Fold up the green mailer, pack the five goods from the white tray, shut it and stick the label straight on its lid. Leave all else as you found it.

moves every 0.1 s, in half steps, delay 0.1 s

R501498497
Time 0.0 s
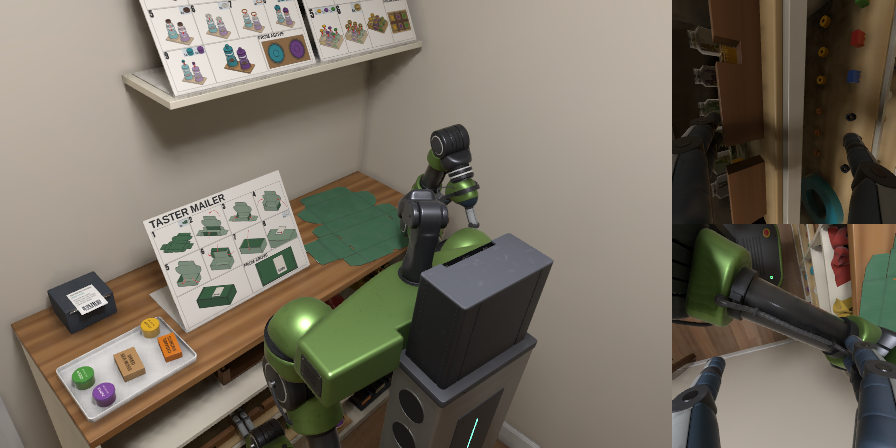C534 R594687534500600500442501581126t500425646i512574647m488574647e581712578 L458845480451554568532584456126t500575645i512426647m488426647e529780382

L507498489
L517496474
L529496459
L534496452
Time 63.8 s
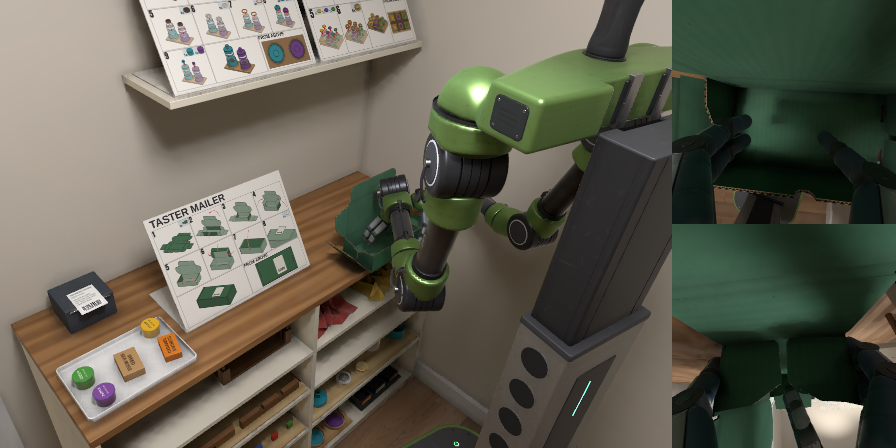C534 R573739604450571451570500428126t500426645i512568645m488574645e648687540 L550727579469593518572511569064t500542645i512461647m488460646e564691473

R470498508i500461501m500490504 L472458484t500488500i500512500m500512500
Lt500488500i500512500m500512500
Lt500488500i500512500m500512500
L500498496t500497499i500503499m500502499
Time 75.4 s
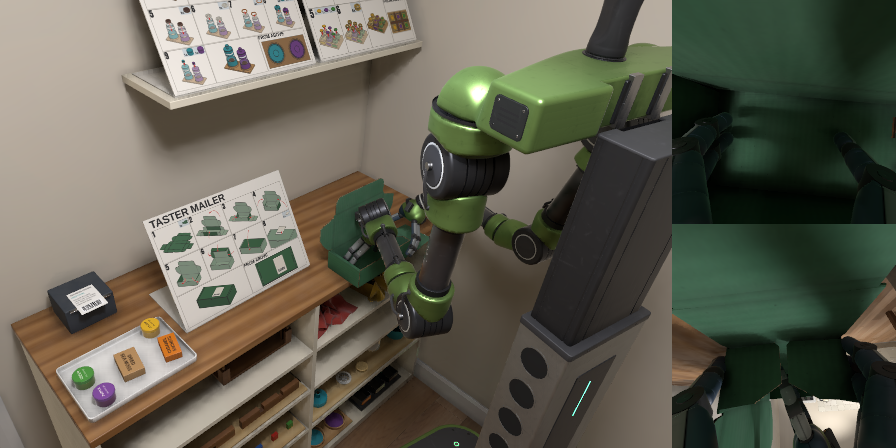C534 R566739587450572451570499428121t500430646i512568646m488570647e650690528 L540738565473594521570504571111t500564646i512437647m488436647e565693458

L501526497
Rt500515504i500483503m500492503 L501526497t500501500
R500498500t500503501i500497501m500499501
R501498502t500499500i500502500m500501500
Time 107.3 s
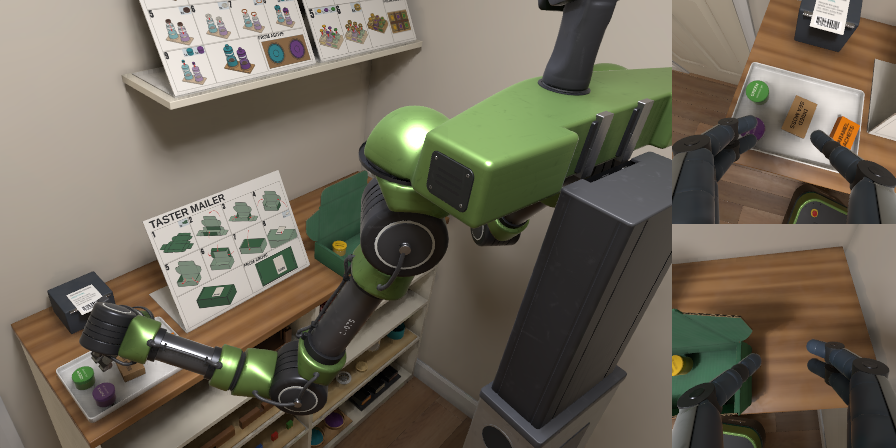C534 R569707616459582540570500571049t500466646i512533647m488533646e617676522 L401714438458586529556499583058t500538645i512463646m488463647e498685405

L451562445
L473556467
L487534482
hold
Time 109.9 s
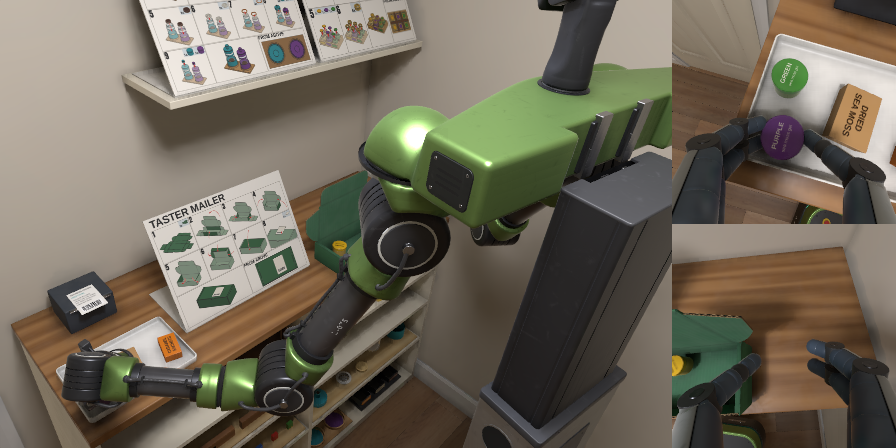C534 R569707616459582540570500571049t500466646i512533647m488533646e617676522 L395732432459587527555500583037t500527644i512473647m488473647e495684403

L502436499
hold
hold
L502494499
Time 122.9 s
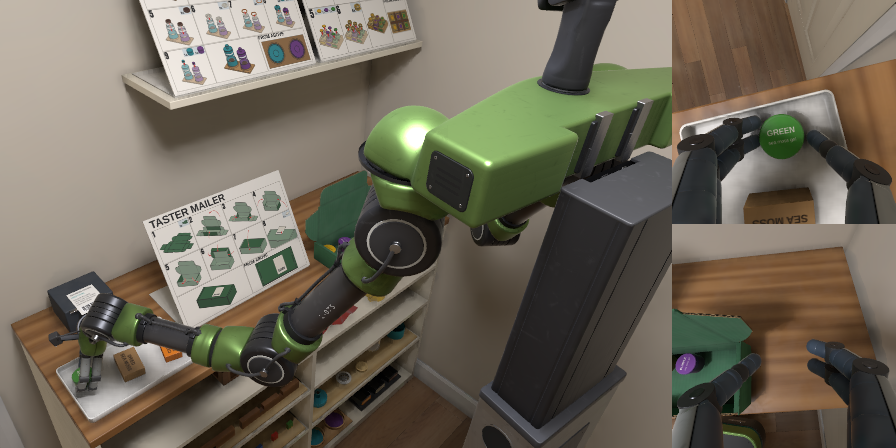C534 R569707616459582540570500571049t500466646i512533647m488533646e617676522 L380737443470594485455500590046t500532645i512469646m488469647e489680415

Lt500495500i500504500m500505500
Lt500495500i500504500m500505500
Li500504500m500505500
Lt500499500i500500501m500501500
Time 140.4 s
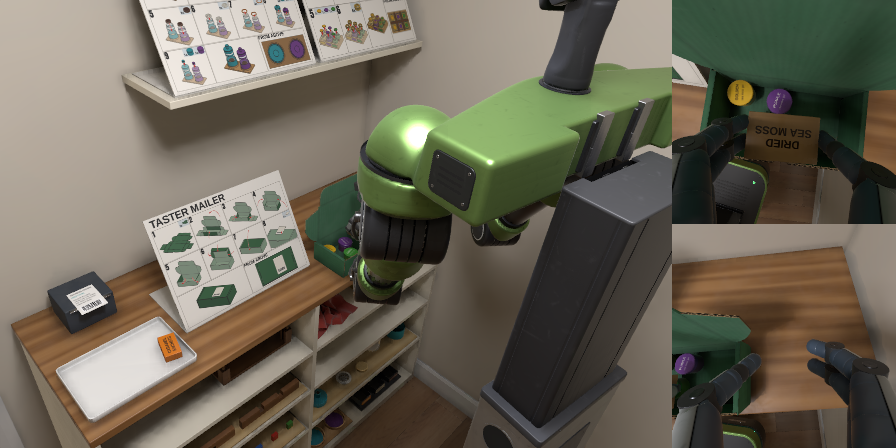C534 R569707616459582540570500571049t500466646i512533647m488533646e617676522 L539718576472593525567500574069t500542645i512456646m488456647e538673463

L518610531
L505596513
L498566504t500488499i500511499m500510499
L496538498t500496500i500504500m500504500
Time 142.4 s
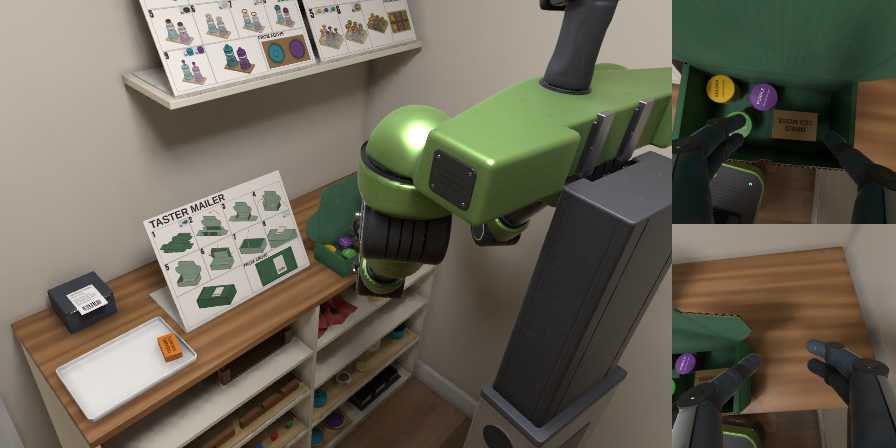C534 R569707616459582540570500571049t500466646i512533647m488533646e617676522 L541719577473593526568499573085t500552645i512451647m488449647e539673463

L396482403498476501500
L391488402498474501500
L390492400500474500500
L388492401500474500500
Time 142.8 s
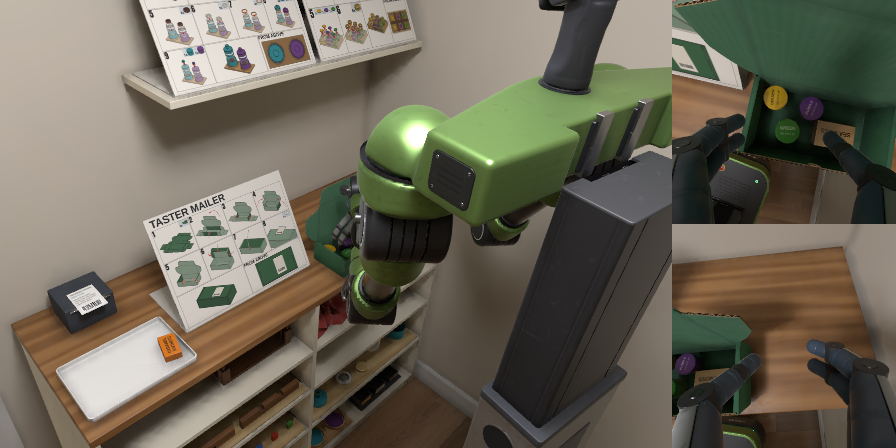C534 R569707616459582540570500571049t500466646i512533647m488533646e617676522 L523714560470593522558500582085t500552645i512450647m488449647e533683447

L390494400498472501500
L389496403498470501500
L391498402498468501500
L391500402500468500500
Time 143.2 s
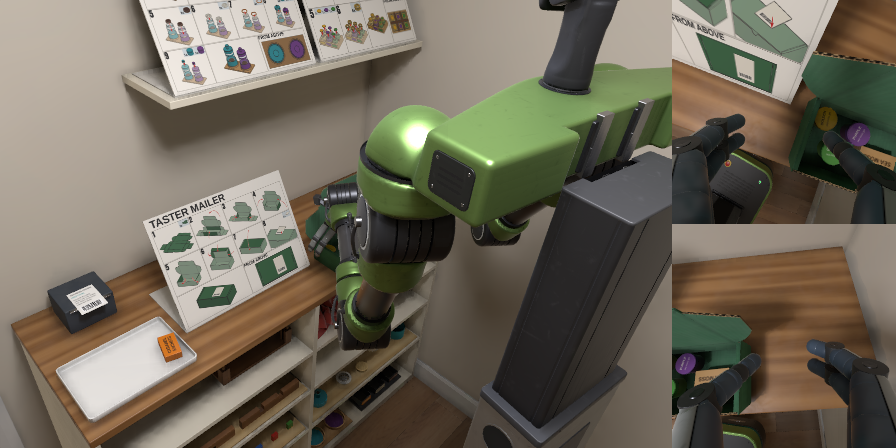C534 R569707616459582540570500571049t500466646i512533647m488533646e617676522 L508714547467593518546499589085t500552645i512450647m488449647e530686439

L391502402498466501500
L391502402498464501500
L391502402498464501500
L392502401500464500500
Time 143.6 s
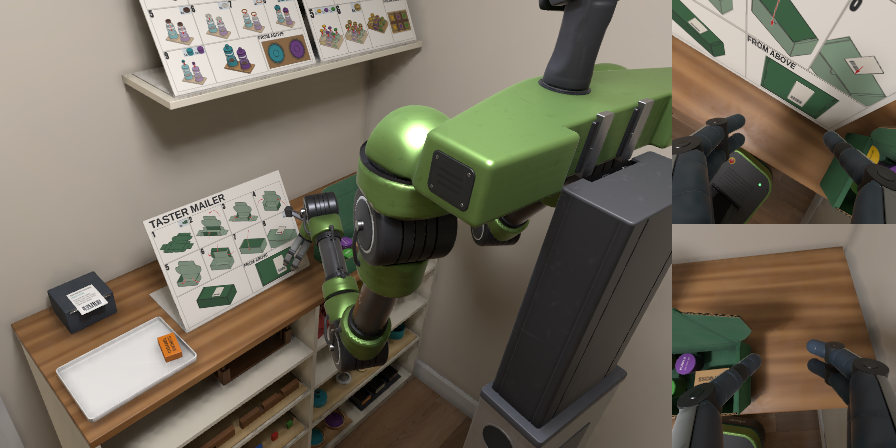C534 R569707616459582540570500571049t500466646i512533647m488533646e617676522 L490714531465593511529500596085t500552645i512450647m488449647e528689429

L392504401500464500500
L391502402498462501500
L391504402499462503500
L392502404499464503500
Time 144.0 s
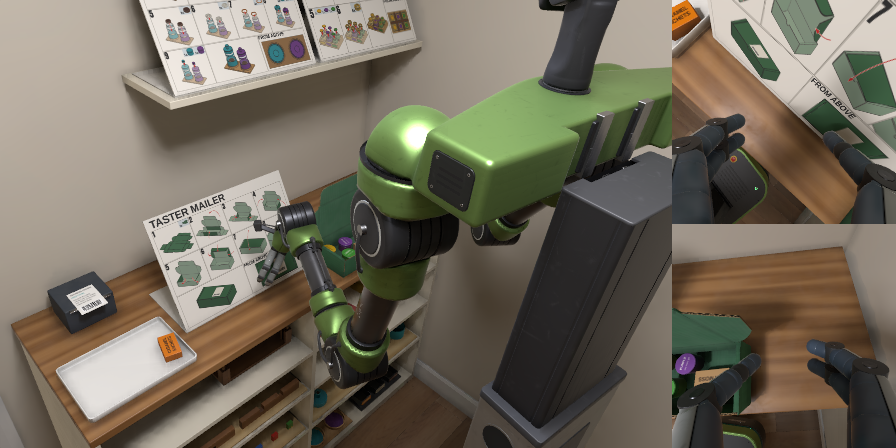C534 R569707616459582540570500571049t500466646i512533647m488533646e617676522 L472714516464593504509500600085t500552645i512450647m488449647e527691422

L393504403498464501500
L392502404498464501500
L391502402500464500500
L391502402501464502500
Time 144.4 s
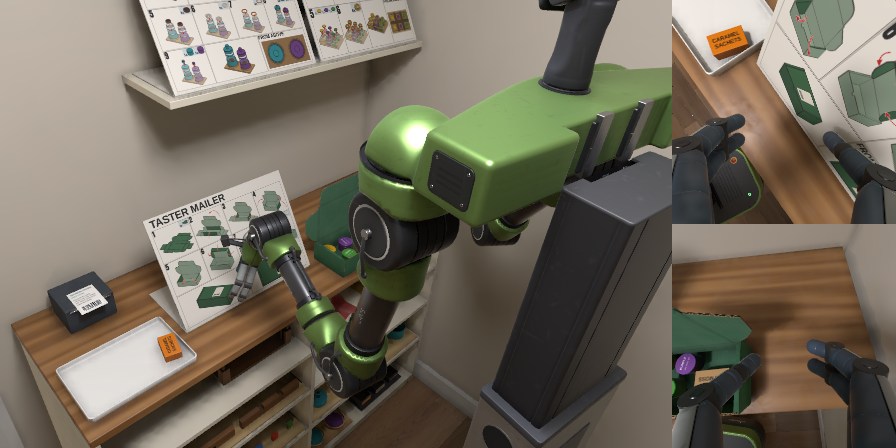C534 R569707616459582540570500571049t500466646i512533647m488533646e617676522 L452715498464593495486500599085t500552645i512450647m488449647e524691418

L391502402501464502500
L391504402498462501500
L394506405498464501500
L399514409498466501500
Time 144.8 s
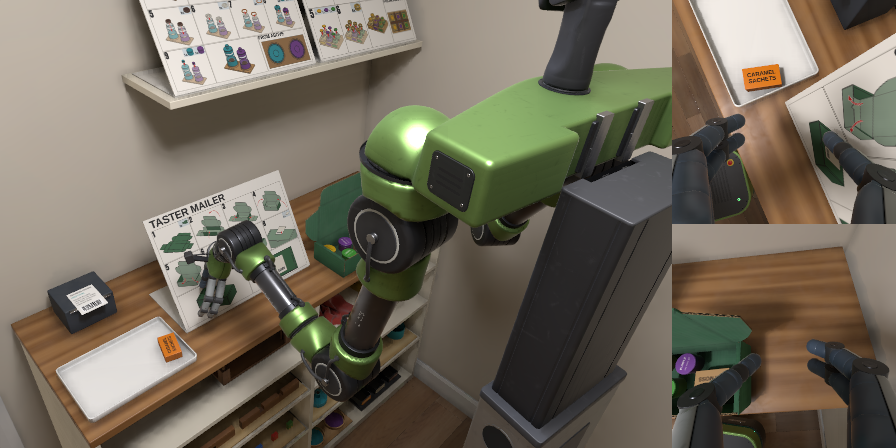C534 R569707616459582540570500571049t500466646i512533647m488533646e617676522 L437716485465593489469500595085t500552645i512450647m488449647e521691418

L415530423499472503500
L436558440498478501500
L459564459500486500500
L480546477501492502500
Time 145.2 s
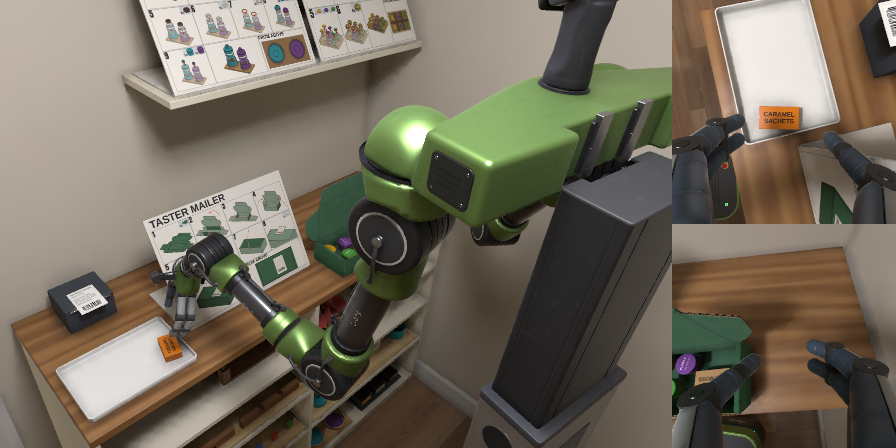C534 R569707616459582540570500571049t500466646i512533647m488533646e617676522 L421722471468593482452500588085t500552645i512450647m488449647e517690417

L492522491501496502500
hold
hold
hold
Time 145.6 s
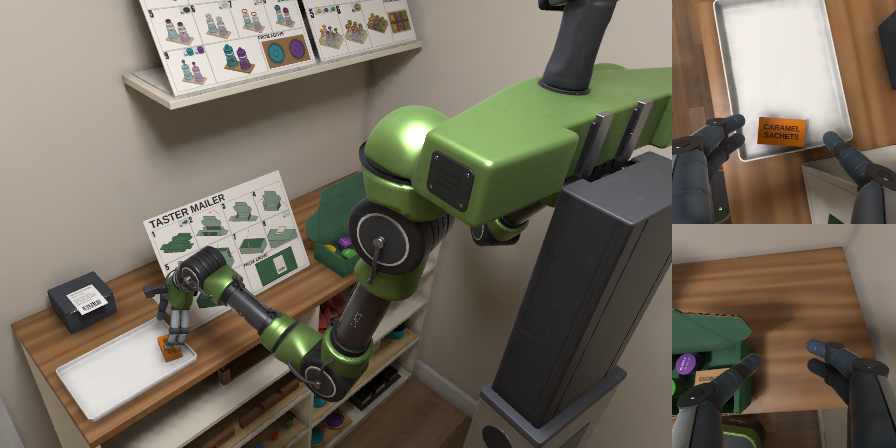C534 R569707616459582540570500571049t500466646i512533647m488533646e617676522 L419726469468593482450500587085t500552645i512450647m488449647e517690417

L502528499500498500500
L502556499498496501500
L502568499
L502560499t500495500i500504500m500504500
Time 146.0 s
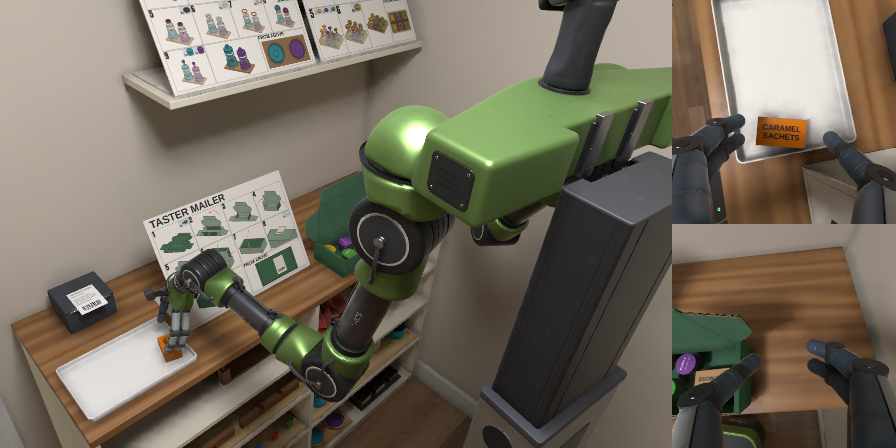C534 R569707616459582540570500571049t500466646i512533647m488533646e617676522 L419731469468593481449500586085t500552645i512450647m488449647e517690417

L502544499t500494500i500505500m500505500
L502530499t500494500i500505500m500505500
L502516499t500494500i500505500m500505500
Lt500494500i500505500m500505500
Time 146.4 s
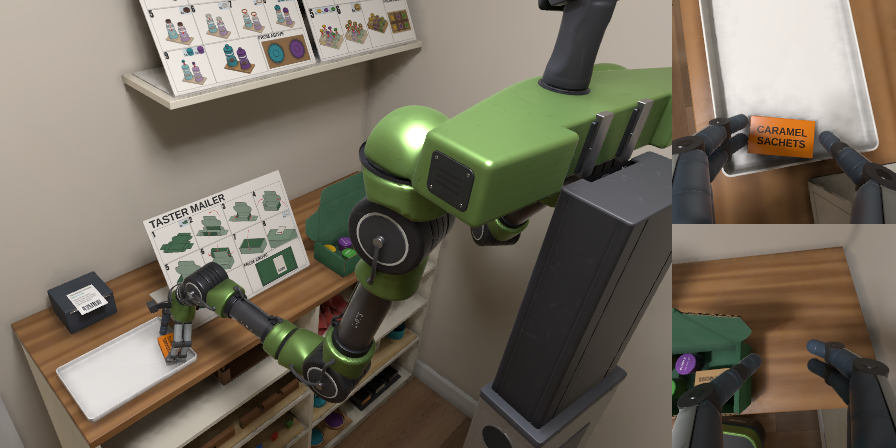C534 R569707616459582540570500571049t500466646i512533647m488533646e617676522 L419739470468592480449501586075t500546645i512454647m488453646e518690416

Lt500495500i500505500m500505500
Lt500495500i500505500m500505500
Lt500500501i500501500m500505500
Lm500506500
L501496497
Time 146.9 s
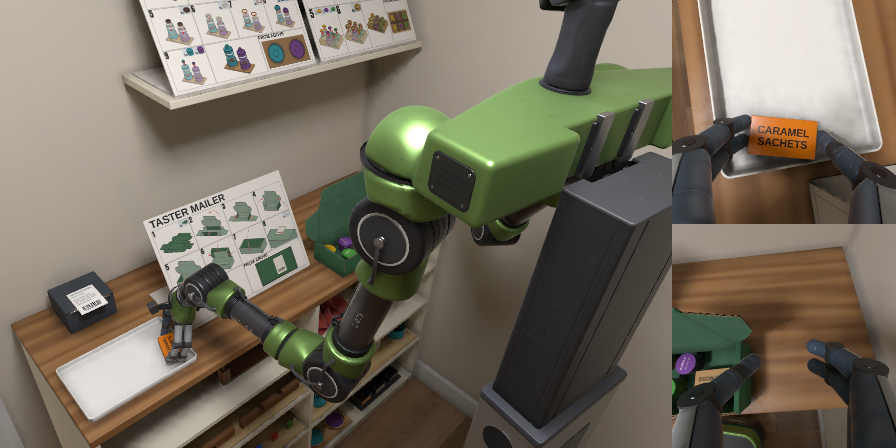C534 R569707616459582540570500571049t500466646i512533647m488533646e617676522 L420739470468592480449501586070t500543646i512457647m488455646e518690417

L501482497t500499500m500501501
L501448497t500493499i500505500m500504501
L501416497t500486498i500510499m500507500
L502424499t500483497i500513499m500512499
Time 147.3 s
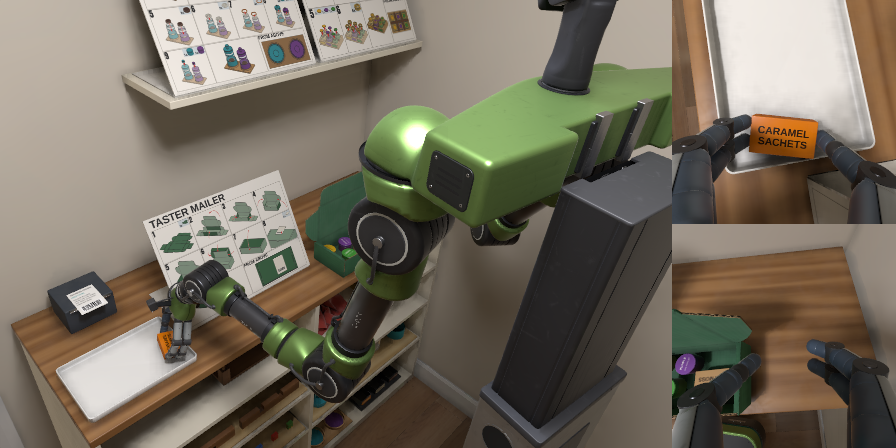C534 R569707616459582540570500571049t500466646i512533647m488533646e617676522 L419735470468593480449501586067t500541646i512458647m488457647e518691416

hold
Lt500484497i500515498m500514498
hold
L499496498
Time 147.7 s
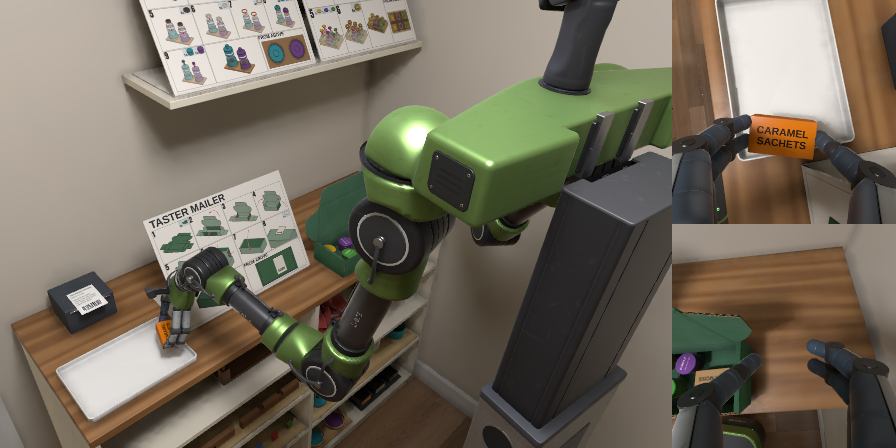C534 R569707616459582540570500571049t500466646i512533647m488533646e617676522 L420727470468593480449500586065t500540645i512458646m488458647e517690417

Lm500513499
L507480503500502500500
L519452512502506499500
L539436530502512499500
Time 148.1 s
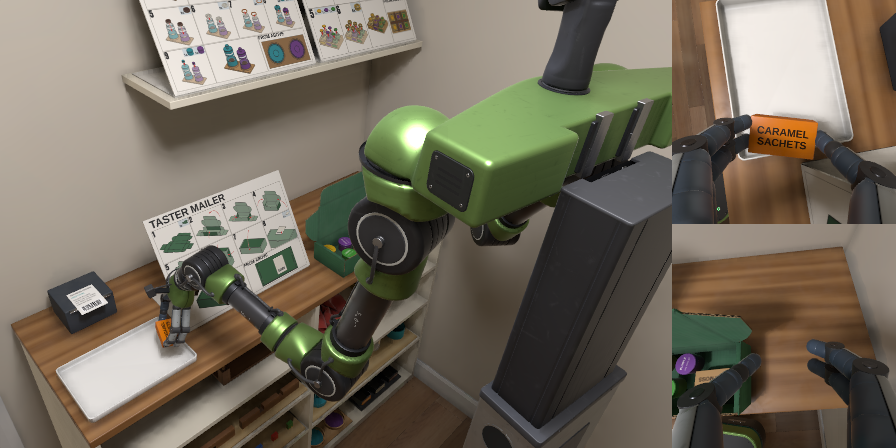C534 R569707616459582540570500571049t500466646i512533647m488533646e617676522 L420724470468593481450500586065t500540645i512458646m488458647e517690417

L563444551500520500500
L583462569500528500500
L597478582500534500500
L606488588500536500500
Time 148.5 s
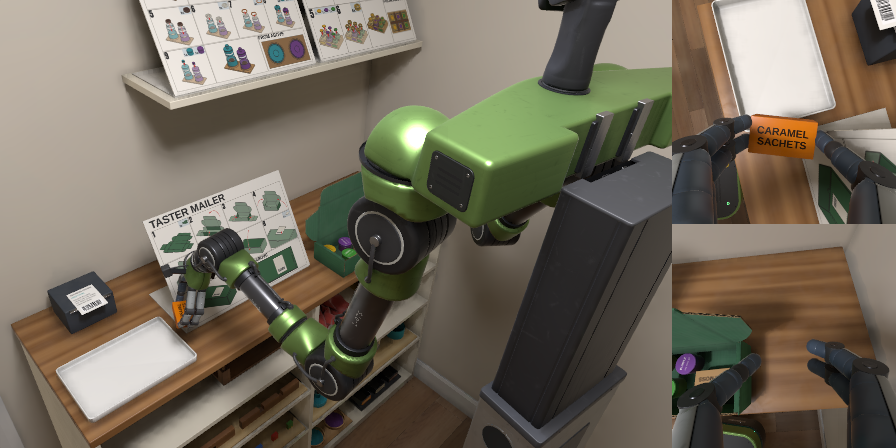C534 R569707616459582540570500571049t500466646i512533647m488533646e617676522 L430717479466593485459500591065t500540645i512458646m488458647e519691418

L610492591500536500500
L611494592500536500500
L611494592501538497500
L612494594501538497500
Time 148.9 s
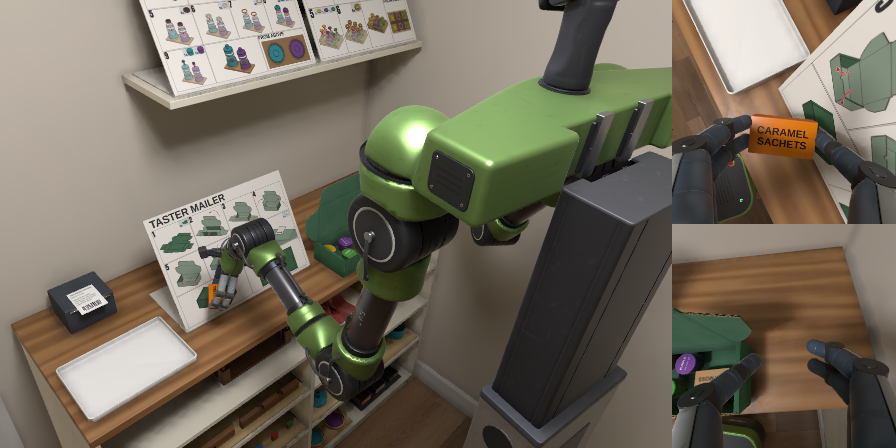C534 R569707616459582540570500571049t500466646i512533647m488533646e617676522 L447716494463592491479501598065t500540645i512458646m488458647e524691418

L612492594502538499500
L611492592502538499500
L611494592502538499500
L611494592502538499500
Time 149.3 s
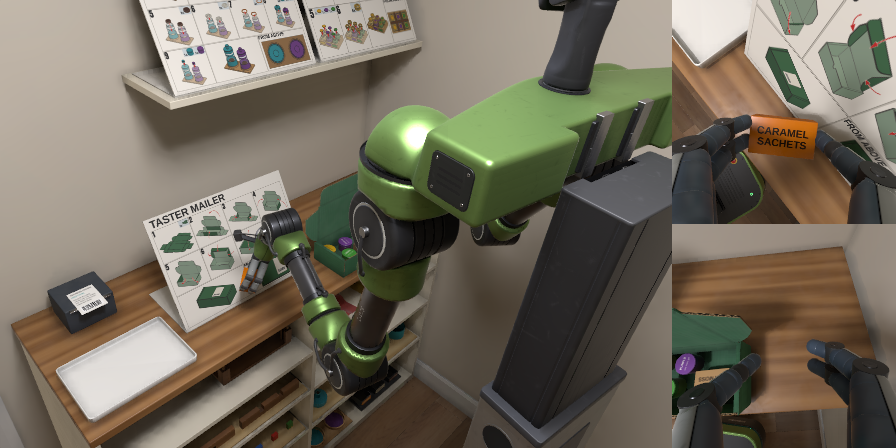C534 R569707616459582540570500571049t500466646i512533647m488533646e617676522 L465715510462592499500500600065t500540645i512458646m488458647e526691420

L611494592502538499500
L611494592502536499500
L611492592502536499500
L611494592499538498500
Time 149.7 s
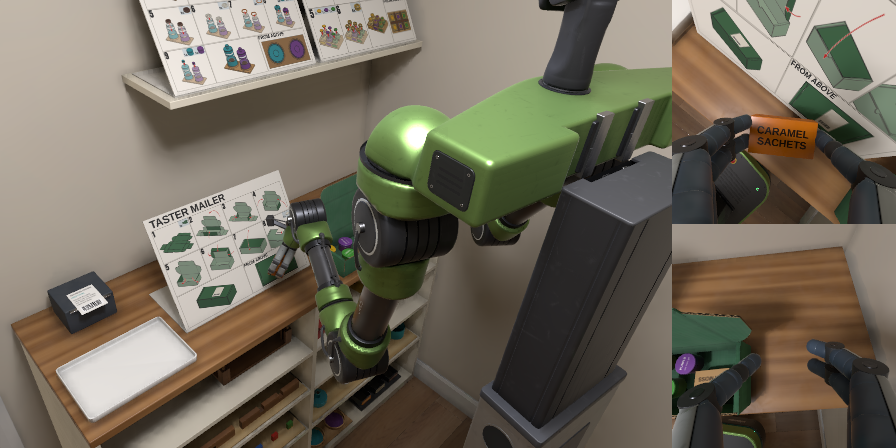C534 R569707616459582540570500571049t500466646i512533647m488533646e617676522 L485714527463592508523500597065t500540645i512458646m488458647e528690427

L609492593499538498500
L609494593501536497500
L608496592502534499500
L610500591502530499500
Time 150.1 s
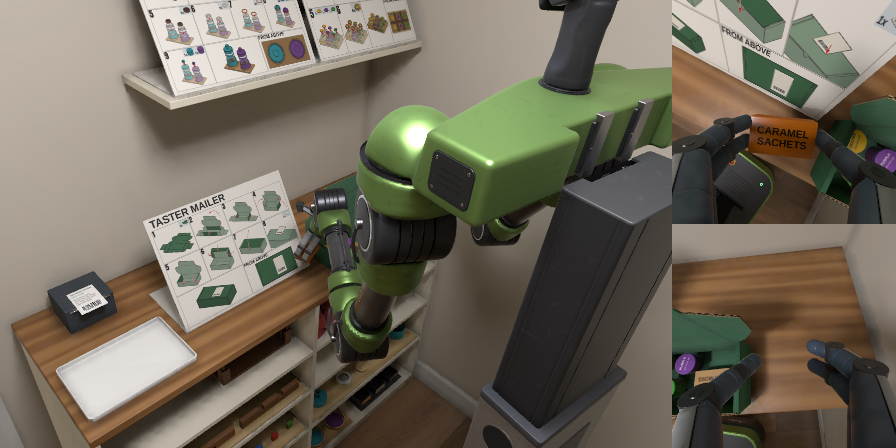C534 R569707616459582540570500571049t500466646i512533647m488533646e617676522 L503714543466593515542501591065t500540645i512458646m488458647e529687437

L611500592502530499500
L611502592502528499500
L609502593502528499500
L608504592502526499500
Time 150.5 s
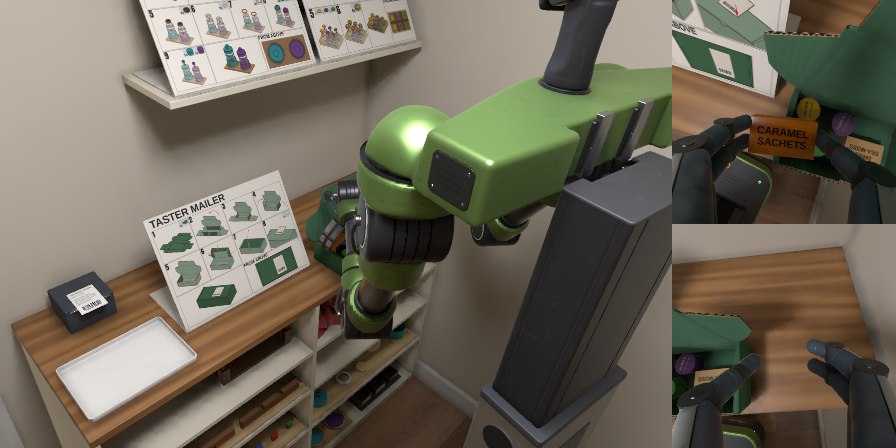C534 R569707616459582540570500571049t500466646i512533647m488533646e617676522 L519714557468593520554501584065t500540645i512458646m488458647e532684445

L606504593502526499500
L600514590502524499500
L591532586502520499500
L572558574502514499500
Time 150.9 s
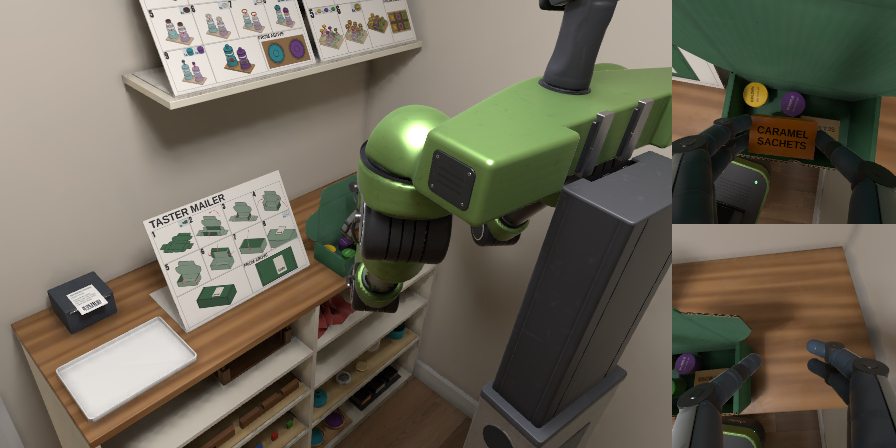C534 R569707616459582540570500571049t500466646i512533647m488533646e617676522 L536716572471593524565501576065t500540645i512458646m488458647e537676458

L549586559
L528590539502504499500
L510574520
L501548506t500492499i500508499m500507499
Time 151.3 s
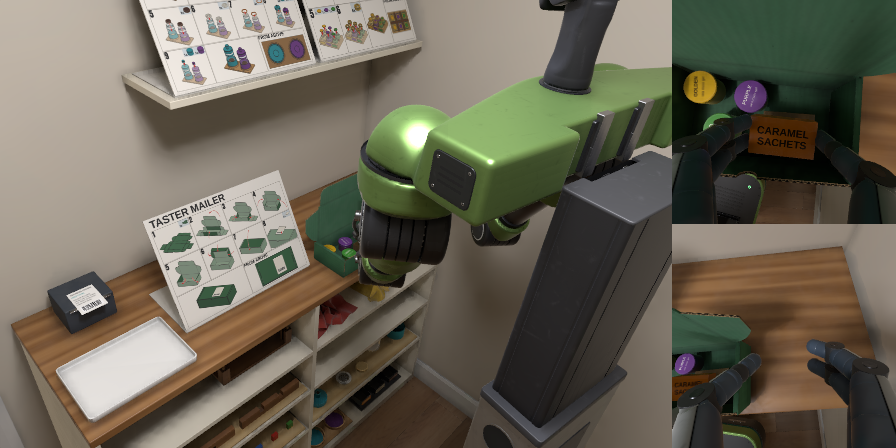C534 R569707616459582540570500571049t500466646i512533647m488533646e617676522 L544729582472593525569501572065t500540645i512458646m488458647e540668468

L497528499t500501500i500501500m500501500
L498514497t500501500i500498500m500498500
Lt500502500i500497500m500497500
Lt500503500i500496500m500496500
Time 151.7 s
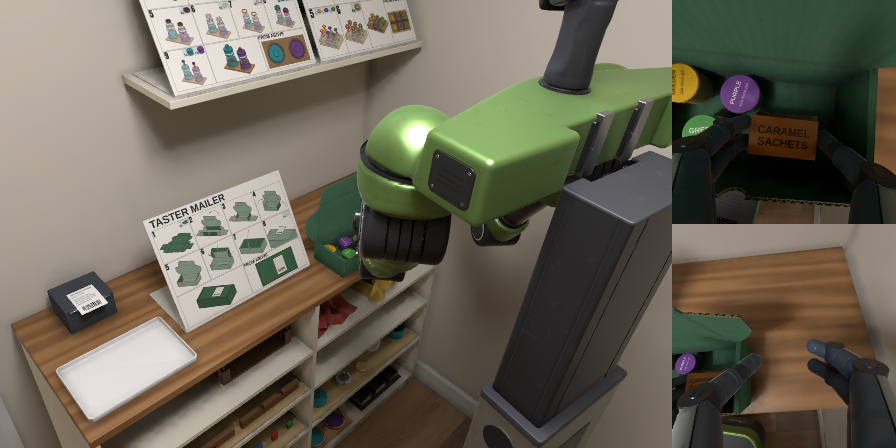C534 R569707616459582540570500571049t500466646i512533647m488533646e617676522 L544734583473593526569500572068t500542645i512457646m488457646e541666471

Lt500506500i500495500m500495500
Li500497500m500497500
Li500499500m500499500
hold
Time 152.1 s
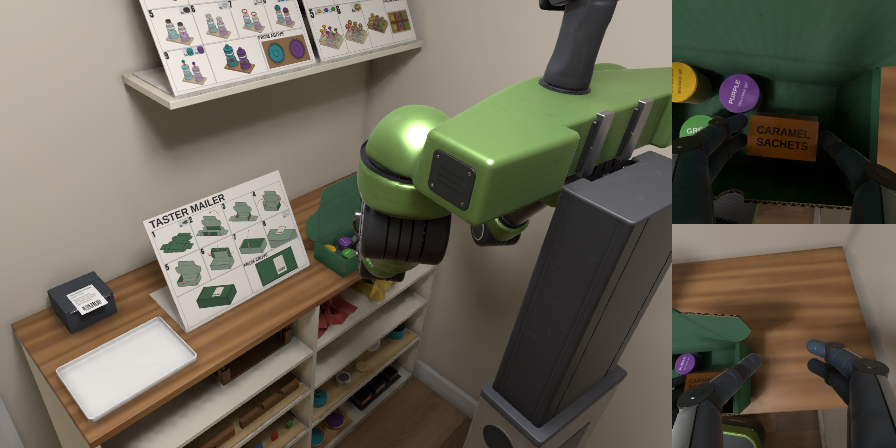C534 R569707616459582540570500571049t500466646i512533647m488533646e617676522 L544734583473593526569500572078t500548645i512453646m488453646e541666471

hold
hold
L498496497
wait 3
R486498480502492503500t500504500i500495500m500496500 L499454487
R470498465503486505500t500511500i500489500m500489500 L497414476500502500500t500495500i500505500m500504500
R459498450504480507500t500506499i500495499m500496500 L483392456502504499500t500487500i500512500m500512500
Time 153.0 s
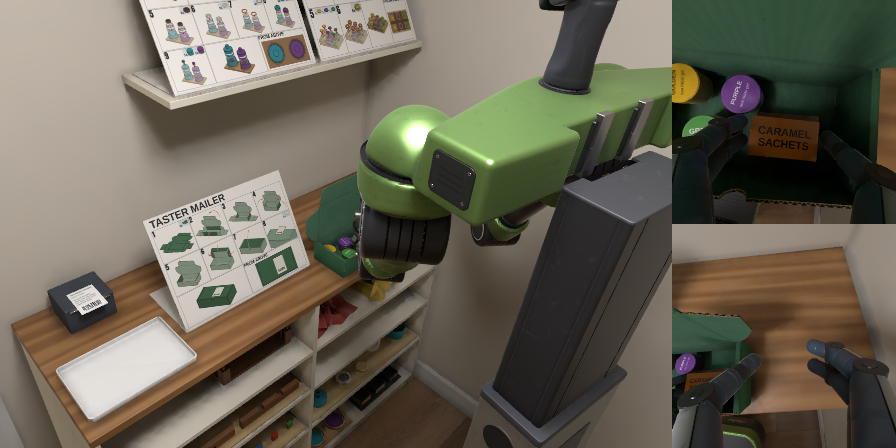C534 R569707616459582540569500572049t500467646i512532647m488533646e617676522 L544733583473593526569500572078t500548645i512453646m488453646e540666470

R453496444505480509500t500502500i500497500m500498500 L462400439503508501500i500512500m500512500
R452494443503478510500t500502500i500498500m500499500 L432426424507514503500t500487500i500512500m500512500
R450496444503478510500t500511497i500491498m500491498 L409450417513520506500t500488500i500512500m500512500
R451496445503478510500t500503500i500497500m500497500 L389472415516524507500t500488500i500512500m500512500
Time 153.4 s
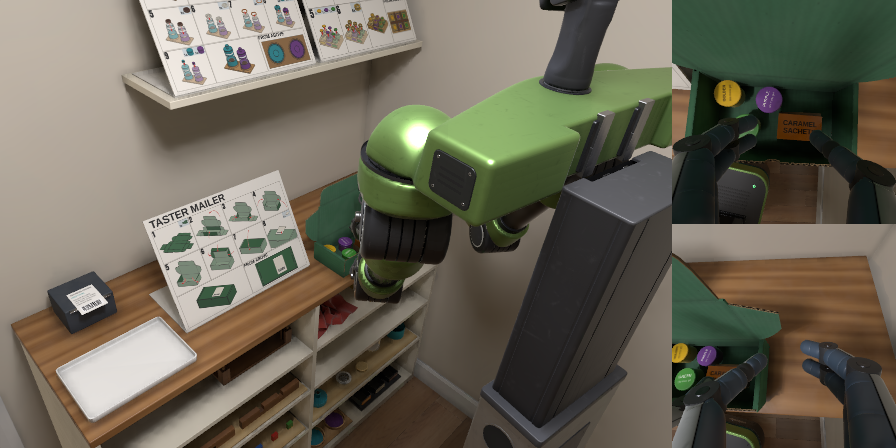C534 R561707608451579537561501579037t500473645i512526647m488527646e616679518 L539717575474592529572499569054t500536645i512464646m488464646e538675460

R452498447505478509500t500504499i500497499m500497499 L379482414517528509500t500494500i500507500m500508500
R453498444505478509500t500509497i500492498m500493498 L376486413518530510500t500496499m500503499
R454496446505478509500t500501500i500499500m500499500 L375488414518530510500t500498500i500503500m500503500
R453496444503478510500t500506498i500495499m500495499 L375488414520530509500t500498500
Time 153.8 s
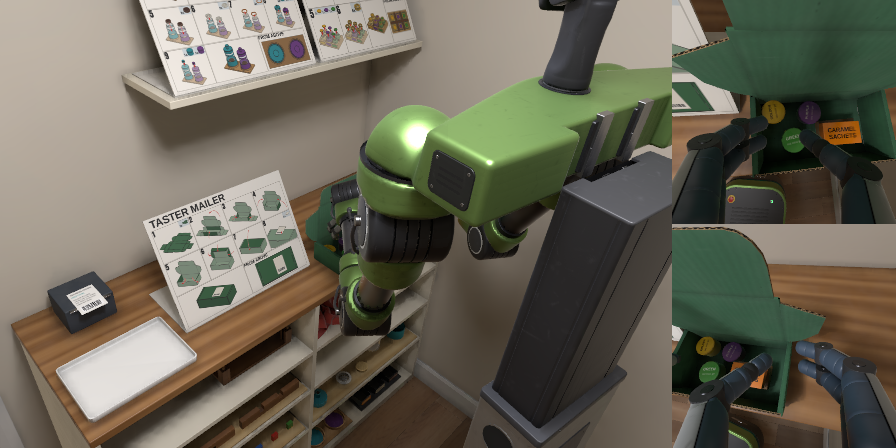C534 R553706600443576532551502586024t500480644i512520646m488522645e614681514 L520713562475588541581496558034t500525645i512474646m488474646e530684445

R453498444503478510500t500493503i500505502m500503502 L375488414520530509500t500493499i500506499m500506499
R451498445503478510500 L375488414520530509500t500500501i500501500m500501500
R451496445505478509500 L374490417520532509500t500495499i500505499m500504499
R452496447504478507500 L374490417520532509500t500502501i500500501m500500501
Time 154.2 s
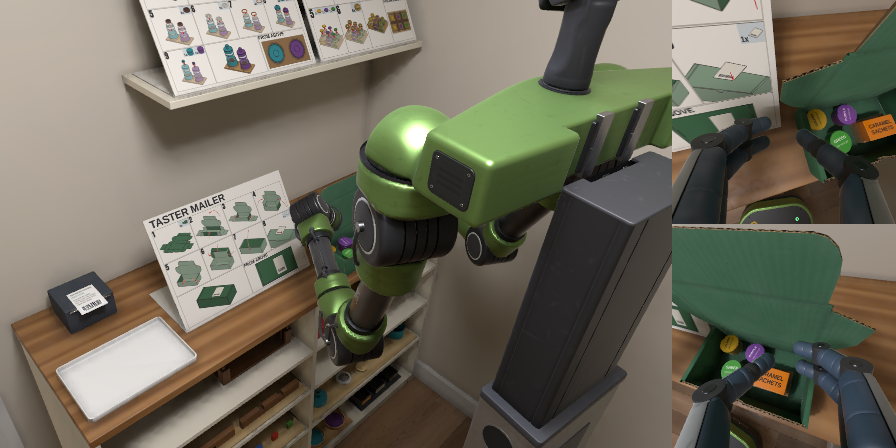C534 R545706590435571526538502592025t500478645i512521646m488521646e612682510 L498711547479580556591495541026t500521645i512478646m488478646e524689430

R451496445502478508500t500499500 L374488417520532509500
R452496447503478510500 L375488414520530509500
R454498446503480510500 L373488415521530511500i500499500
R454496446505480509500 L374486417521530511500
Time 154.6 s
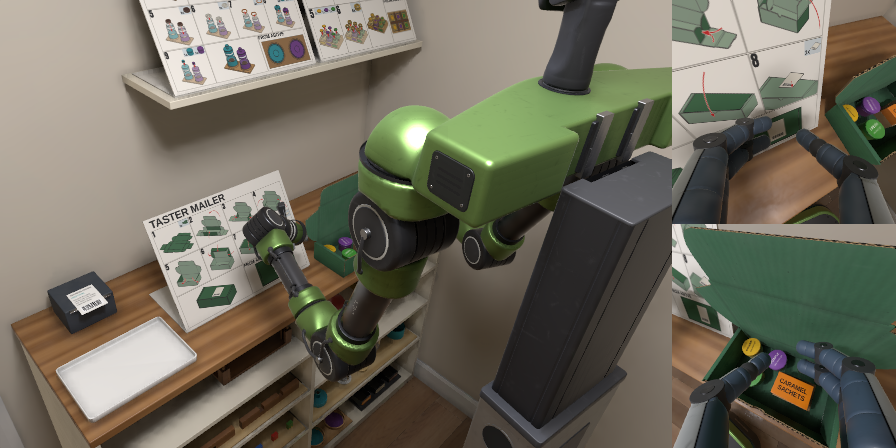C534 R537706582430568520528502596027t500477646i512522647m488522647e611683508 L480710536486574566597496525027t500522645i512478647m488478647e520689426

R455496448504480507500 L380488420518530510500
R468496461503484505500 L414490442513522506500
L452494466
hold
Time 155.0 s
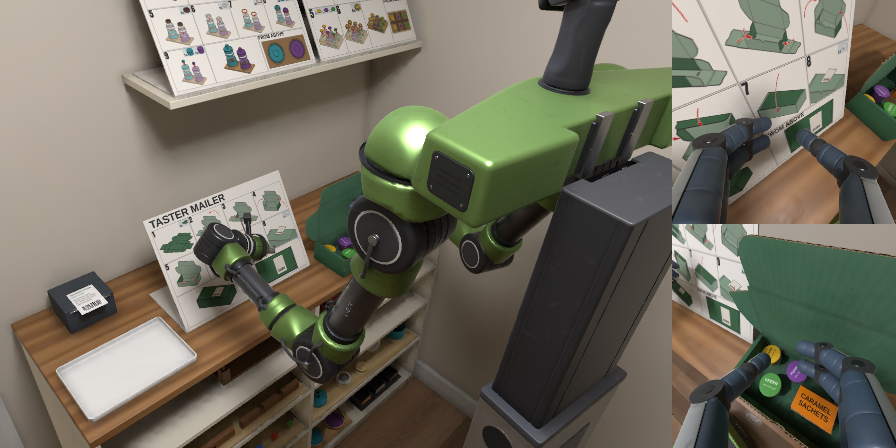C534 R530705574425565513517500599028t500477646i512522647m488522647e609684506 L460708523494565576600499508028t500523645i512478647m488478647e510687425

hold
hold
hold
hold
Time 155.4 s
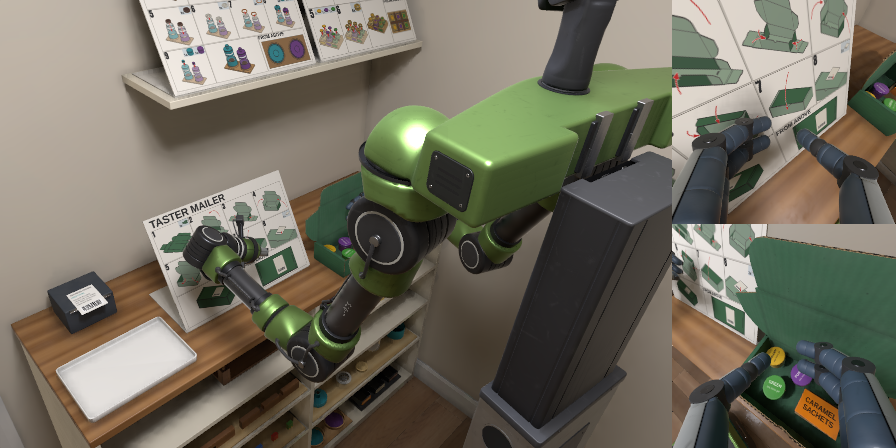C534 R529705573425564512516500599028t500477646i512522647m488522647e609684506 L459708522495565576600500507028t500523645i512478647m488478647e510687425

hold
L501500502
hold
L503500501
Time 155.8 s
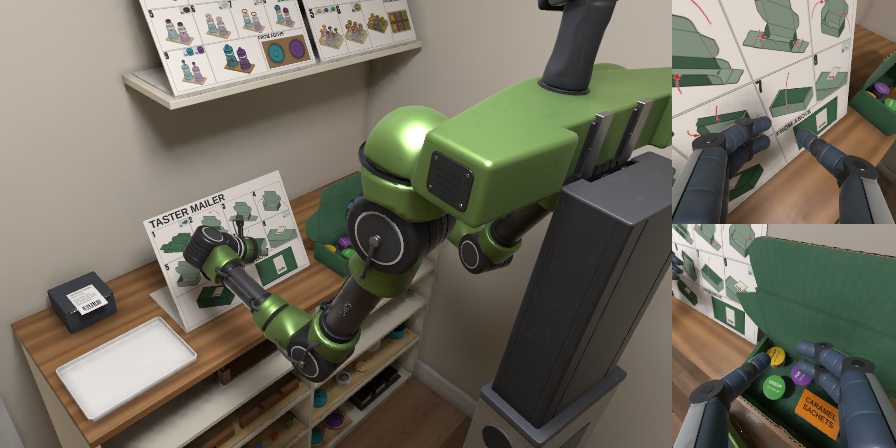C534 R529705573425565512516500599028t500477646i512522647m488522647e609684506 L459708522495565576600500507028t500523645i512478647m488478647e510687425

hold
hold
hold
B500493501
B499482503
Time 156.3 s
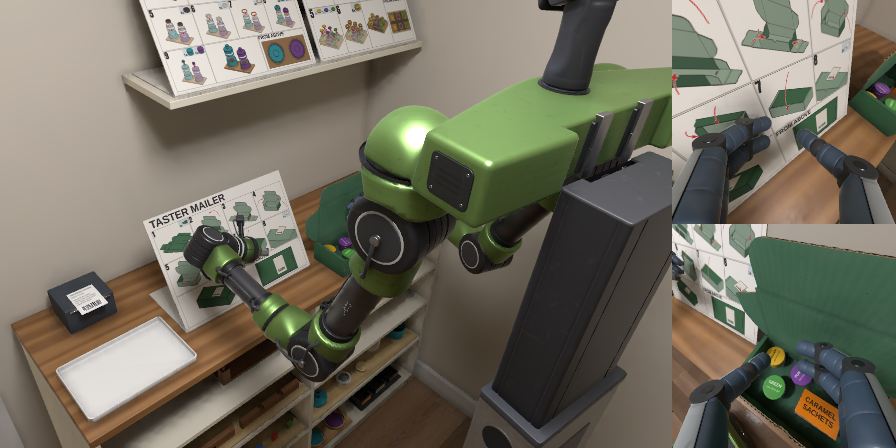C534 R529705573425564512516500599028t500477646i512522647m488522647e609684506 L459708523495565576600500507028t500523645i512478647m488478647e510687425

B499469505
B498459507
B498449508
B498443509
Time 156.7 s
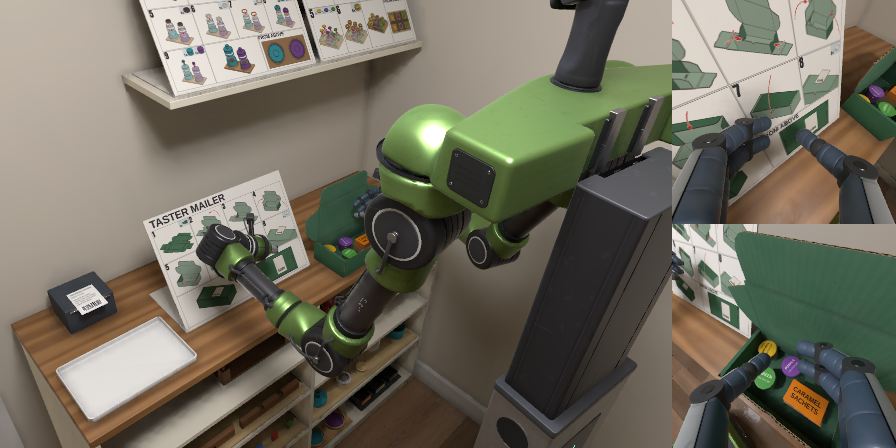C534 R537705579425565511515500599028t500477646i512522647m488522647e618684513 L467708527494565576600499509028t500523645i512478647m488478647e520687430

B498439510
B497439510
B497441509
B498446509
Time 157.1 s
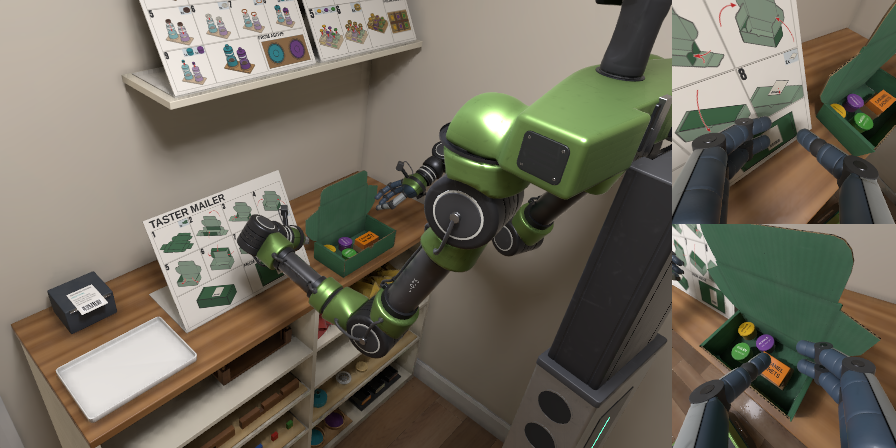C534 R557705594424564509512501599028t500477646i512522647m488522647e641684532 L488708540491565576599500512028t500523645i512478647m488478647e547687446

B499453508
B499463506
B499474504
B499487502
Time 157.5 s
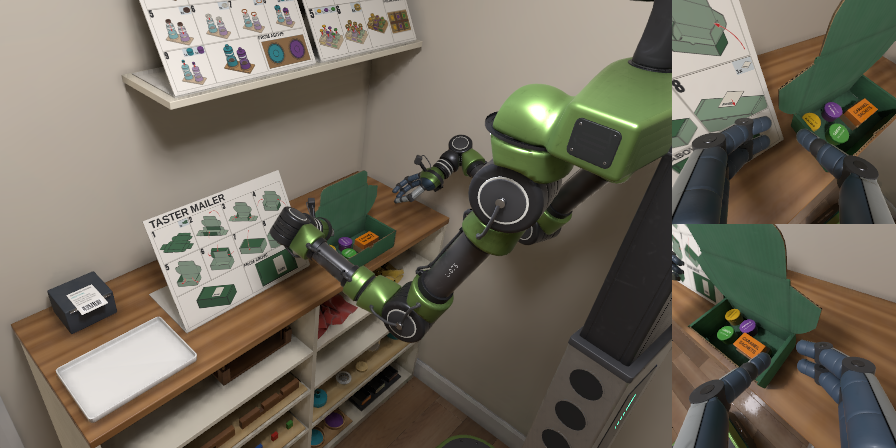C534 R569705604424564507509501600028t500477646i512522647m488522647e653684542 L502708549489565575599500514028t500523645i512478647m488478647e560687454

hold
hold
hold
R503500501
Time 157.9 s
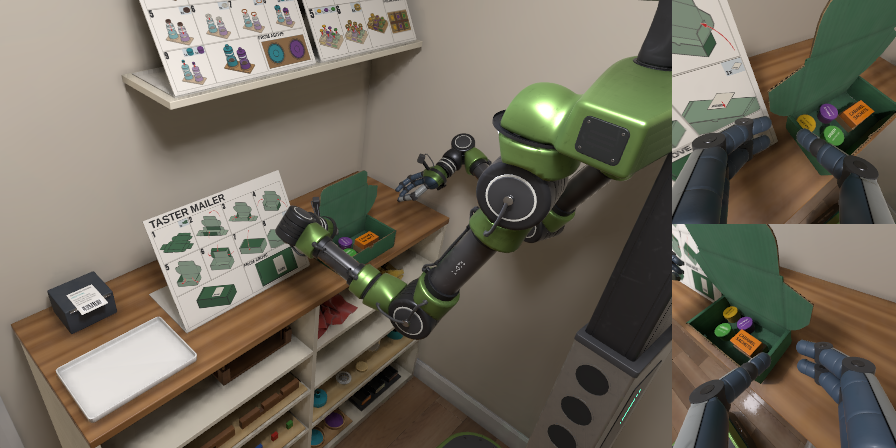C534 R569705604424565507509500600028t500477646i512522647m488522647e654684542 L502708548490565576599499514028t500523645i512478647m488478647e561687455

hold
hold
hold
hold
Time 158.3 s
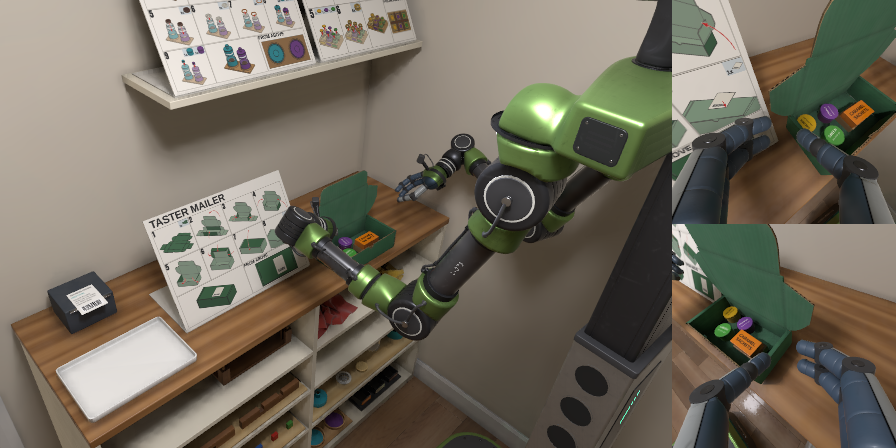C534 R570705604424564507509500600028t500477646i512522647m488522647e654684542 L503708549490565575599500514028t500523645i512478647m488478647e561687455

hold
hold
hold
hold
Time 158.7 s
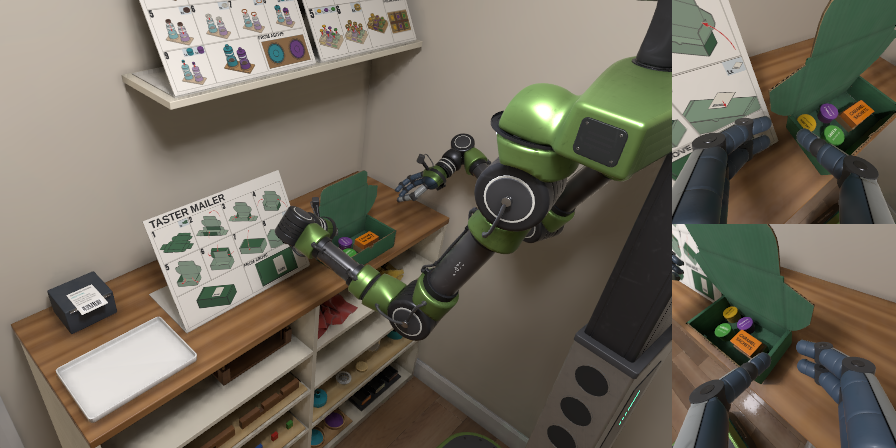C534 R569705604424565507509500600028t500477646i512522647m488522647e654684542 L503708548490565575599500514028t500523645i512478647m488478647e561687455

R476506526 L500496500
R448512550501502502500 L498494504501500502500
R432514561 L484496521
R431510557 L470498539
